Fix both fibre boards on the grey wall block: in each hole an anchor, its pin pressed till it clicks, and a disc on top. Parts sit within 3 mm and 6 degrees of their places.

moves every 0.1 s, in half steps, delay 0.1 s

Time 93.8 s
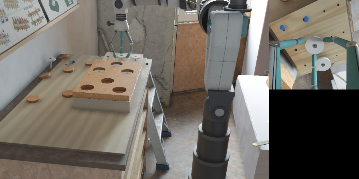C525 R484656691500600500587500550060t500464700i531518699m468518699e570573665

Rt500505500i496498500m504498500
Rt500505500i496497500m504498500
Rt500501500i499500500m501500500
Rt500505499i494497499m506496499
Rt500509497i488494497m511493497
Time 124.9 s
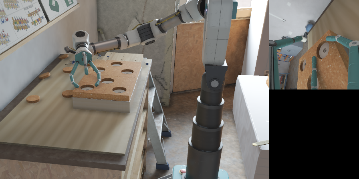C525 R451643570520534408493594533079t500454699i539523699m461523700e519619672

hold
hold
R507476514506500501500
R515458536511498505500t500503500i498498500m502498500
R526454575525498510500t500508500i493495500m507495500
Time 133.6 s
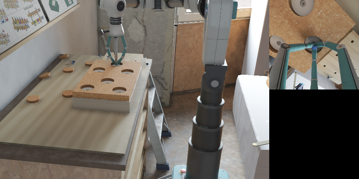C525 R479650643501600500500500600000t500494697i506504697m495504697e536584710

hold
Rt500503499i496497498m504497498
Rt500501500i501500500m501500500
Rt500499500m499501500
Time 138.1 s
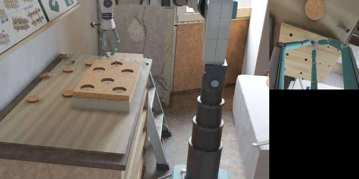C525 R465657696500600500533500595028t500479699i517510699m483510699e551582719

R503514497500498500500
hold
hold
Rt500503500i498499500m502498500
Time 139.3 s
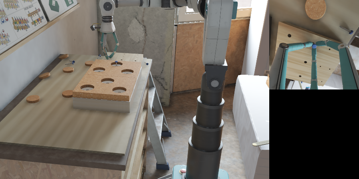C525 R465660696500600500531500595012t500488699i511506699m490506699e551583719

R497496485t500509496i488493495m512493495
Rt500508497i490494496m510494496
R501496496t500507498
hold
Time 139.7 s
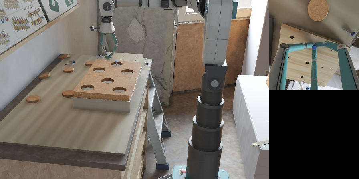C525 R464660694500600500531500595001t500493697i506504697m495503697e550583718

hold
Rm508495497
hold
R502492498
R500472498
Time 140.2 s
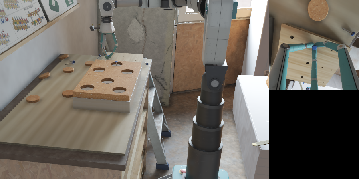C525 R464660694500600500531500595000t500493697i506504697m495503697e550583718

R500448498
R494436499
R489438502
R489460502
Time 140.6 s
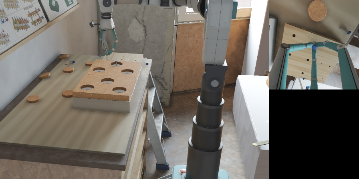C525 R464655694500600500531500595000t500493697i506504697m495503697e550581719

hold
hold
R502496498
hold
hold
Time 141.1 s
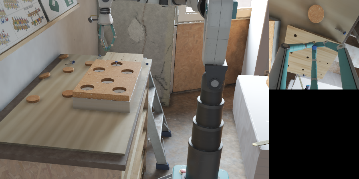C525 R462649695500600500531500595000t500493697i506504697m495503697e548580718

hold
R502498498
R502498500
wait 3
R503472484500498500500
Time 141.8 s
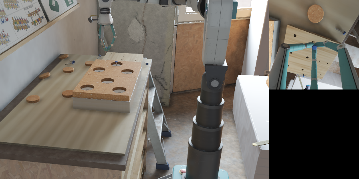C525 R462649695500600500531500595000t500493697i506504697m495503697e548580718

R501450466500496500500e490480498
R498442426500490500500
R498456389500486500500
R498470362500482500500
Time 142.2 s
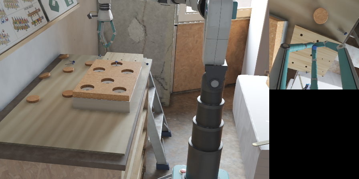C525 R462642688500600500528500596000t500493697i506504697m495503697e547577718

R497478354500482500500
R498482352500482500500i492494497
R498486352500482500500
R500492352500482500500
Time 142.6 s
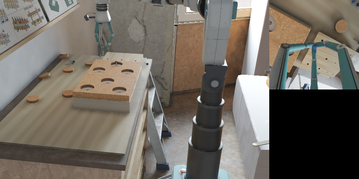C525 R461639666500600500518500598000t500493697i506504697m495503697e536577712

R500498352498482500500
R500502352498482500500
R498506360498482500500
R498518389500486500500
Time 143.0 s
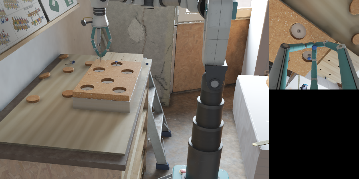C525 R460638636500600500506500600000t500493697i506504697m495503697e523579701

R501528422500490500500
R503526460
hold
hold
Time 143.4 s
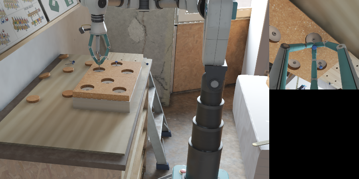C525 R460642624501600500500500600000t500493697i506504697m495503697e515581692

hold
hold
R500506498
R498516500
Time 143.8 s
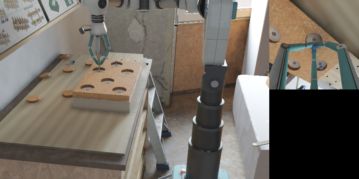C525 R460643624500600500500500600000t500493697i506504697m495503697e515582692

R498522500
R500520498
R503514497
hold
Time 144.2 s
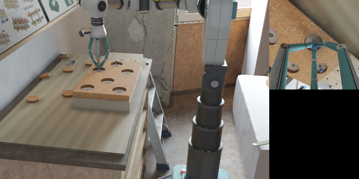C525 R459646624500600499500501600000t500493697i506504697m495503697e516583692

R502500498
hold
hold
R500506498
R501514496
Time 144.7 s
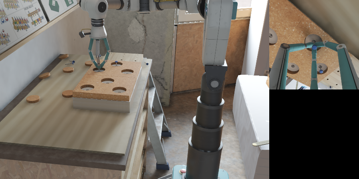C525 R459647624500600500500500600000t500493697i506504697m495503697e516584692

R501516496
hold
hold
hold
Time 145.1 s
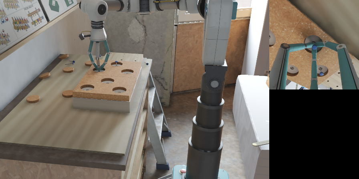C525 R459650624500600500500500600000t500493697i506504697m495503697e516585692

Rt500504499i494495498m506497498
Rt500501499i498498499m502499499
Rt500499500i501500500m499500500
Rt500499500i501501500m499501500
Rt500498500i502501500m498501500
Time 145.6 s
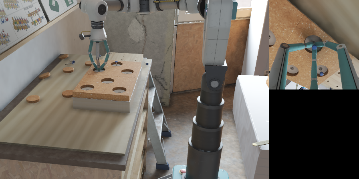C525 R459650624500600500500500600003t500491697i507504698m494503698e516585692

Rt500498500i502501500m498501500
Rt500497500i503502500m496502500
Rt500496501i504502501m495503501
Rt500496501i504502501m495503501
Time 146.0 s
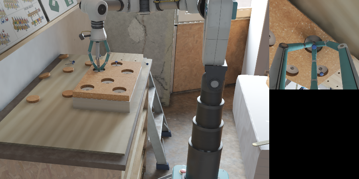C525 R459650624500600500500500600008t500489698i509505698m492505698e516585692

Rt500496501i503502501m496502501
Rt500497501i502502501
Ri502501501m498501501
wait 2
R501468504502498500500
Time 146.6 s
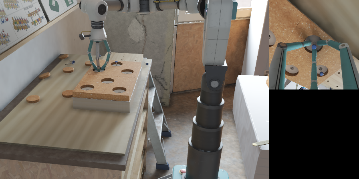C525 R459650624500600500500500600020t500483699i514508699m486508699e516585692

R500440516502496500500t500497500i502502500m497501500
R497418551500488500500
R496426585500480500500m498501500
R492454619500474500500
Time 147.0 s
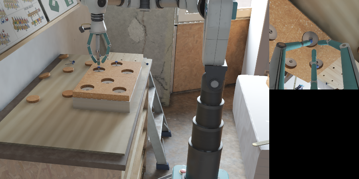C525 R459640629500600500496500600025t500481699i516510699m483509699e517581693

R491490633500470500500
R489516641500470500500
R489528641500468500500
R489530641502468500500
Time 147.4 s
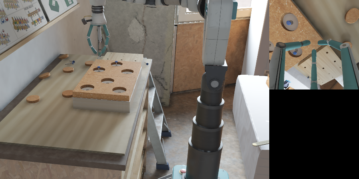C525 R457638653500600499478501598026t500480699i516510699m483509699e526578704

R490530639502468500500
R490530639502470500500
R489530641500470500500
R489530641500468500500
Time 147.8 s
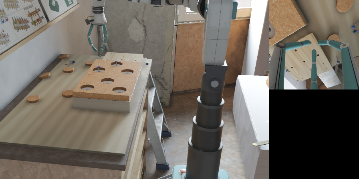C525 R455644678500600500460501592026t500480699i516510699m483509699e536578711

R489530641502468500500
R490530639502468502500
R490530639502468502500
R490530639502468500500
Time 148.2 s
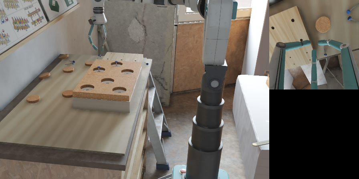C525 R453650704501600499443501582026t500480699i516510699m483509699e541579715

R489532633502470500500
R491540598502476500500
R493544558502482502500
R497532522
